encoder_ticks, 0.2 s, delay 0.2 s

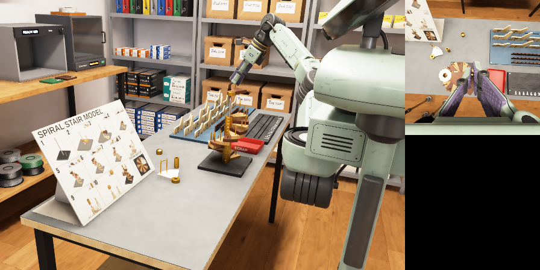R joints 84 111 -71 41 -67 97 -42, 639 -535 343, 49 9 -86, 16 -99 0, 3. Torso joints 608. Base. Camera 112 755 604, 43 -84 -34, -88 -47 4
3002,3311,1241,2511,1282,3150,1571,3,608,0,0,2048

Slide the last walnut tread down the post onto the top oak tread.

3022,3288,1240,2559,1279,3125,1586,0,608,0,0,2048
